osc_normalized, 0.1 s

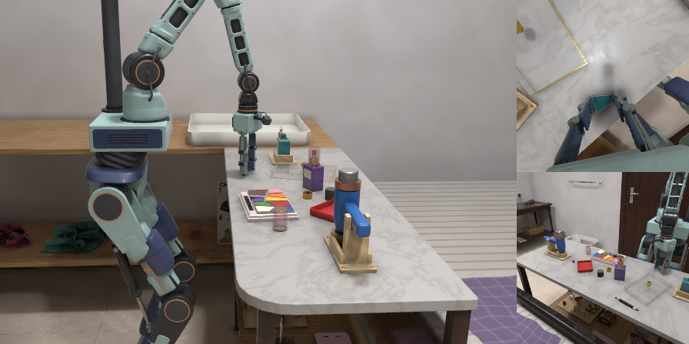R 351 83 31, 0 0 -100, -52 -85 0, 43. Base. Camera 229 -1731 537, 8 96 -28, 100 -8 2

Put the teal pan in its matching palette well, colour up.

[0.001, -0.007, 0.009, 0.000, 0.000, 0.014, 0.52, 0.000, 0.000, 0.000]
